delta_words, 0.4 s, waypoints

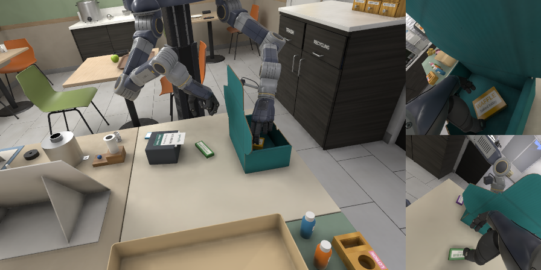R -46 436 787, -5 100 0, 99 5 9, 48, tips 15 16 124, 24 78 125, 6 79 125, -10 40 66, -22 39 59. L 153 529 736, -1 100 -2, 38 2 92, 71, tips 15 -4 125, 24 -89 126, 6 -89 125, -10 -41 64, -22 -40 58. Base. Camera 1363, -6 57 82, 99 11 0

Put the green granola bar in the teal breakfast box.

R left 10 down 49 near 42 tipaway 1 ccw 21 tipright 3 open 3t500498500i500502500m500500500r500500501l501500500 L right 24 up 80 away 64 tipnear 1 ccw 2 open 1t500500500i500500500m500500500r500501502l501500501 B500500500
